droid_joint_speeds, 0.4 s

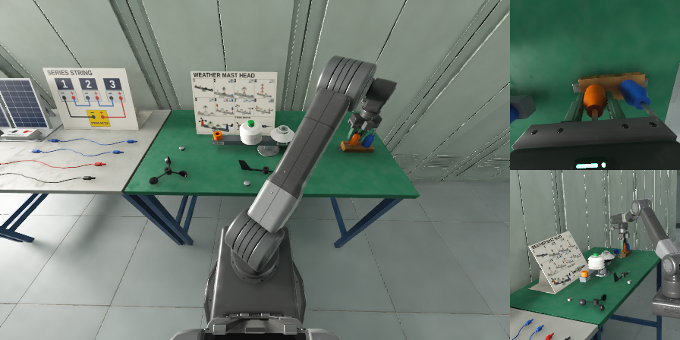R joints 39 56 46 0 79 -38, 542 -472 67, 0 1 -100, -2 -100 -1, 39. Torso joints 350. Base. Head 0 50. Camera -91 -2 588, 64 0 -77, 0 -100 0

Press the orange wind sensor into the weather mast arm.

[-0.11, -0.26, 0.12, 0.00, 0.14, 0.11, 1.00, 0.000, 0.000, 0.000, 0.000, 0.00, 0.00]
